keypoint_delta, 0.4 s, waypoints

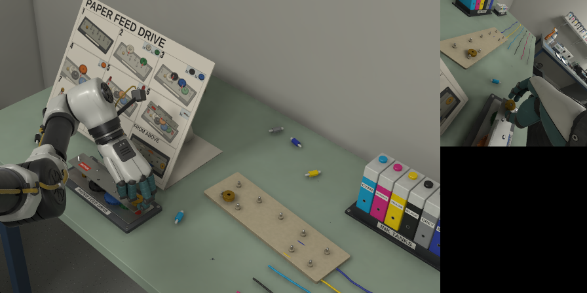R -125 985 1038, 2 100 -2, 70 -3 -71, 28, tips 15 25 124, 24 68 126, 6 68 125, -10 40 66, -21 40 59. Base. Camera 1042, 3 63 78, 100 -5 0

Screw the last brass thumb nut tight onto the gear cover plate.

R513470485484493530502504537t500499500i500501499m500502500r500500500l500500500 B500500500
